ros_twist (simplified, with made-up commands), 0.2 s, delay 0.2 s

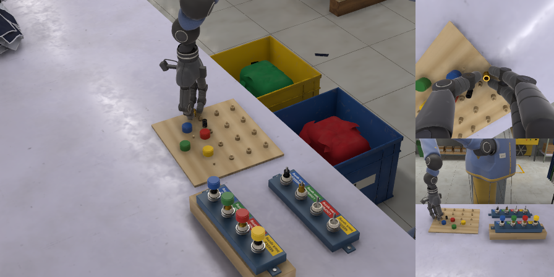R 372 -871 933, 0 2 -100, -100 -4 0, 13, tips 0 -18 177, 15 17 178, -15 18 178. Base. Camera 1848 -162 2124, -71 -32 -62, -38 92 -4

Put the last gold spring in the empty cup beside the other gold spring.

twist: {linear: {x: 0.000, y: 0.000, z: 0.000}, angular: {x: 0.00, y: 0.00, z: 0.00}}
gripper: {position: 0.000}
thumb: {thumb_x: 0.000, thumb_y: 0.020, thumb_z: 0.000}
index: {index_x: 0.000, index_y: -0.020, index_z: 0.000}
middle: {middle_x: 0.000, middle_y: -0.018, middle_z: 0.001}
cmd_vel: {linear: {x: 0.000, y: 0.000}, angular: {z: 0.00}}
